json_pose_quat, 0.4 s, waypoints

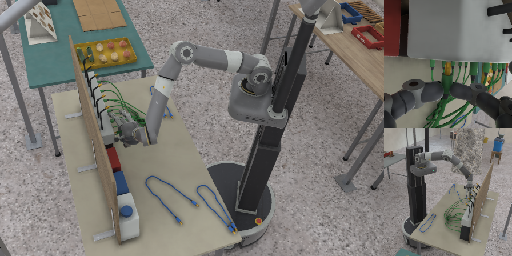R 674 263 1006, 65 -49 -59, 33 -52 79, 6, tips 0 -18 157, 30 93 177, 0 12 161, -30 93 177. Base. Camera 231 1498 2454, 5 -68 -73, -98 -17 9
{"arm": {"position": [0.674, 0.263, 1.006], "rotation": [0.381, 0.837, 0.307, 0.246], "gripper": 0.006, "thumb": [0.000, -0.018, 0.157], "index": [0.030, 0.093, 0.177], "middle": [0.000, 0.012, 0.161], "ring": [-0.030, 0.093, 0.177]}, "base": [0.000, 0.000, 0.000]}

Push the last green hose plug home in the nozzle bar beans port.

{"arm": {"position": [0.679, 0.267, 1.007], "rotation": [0.381, 0.836, 0.307, 0.248], "gripper": 0.000, "thumb": [0.000, -0.008, 0.151], "middle": [0.000, -0.004, 0.153]}}
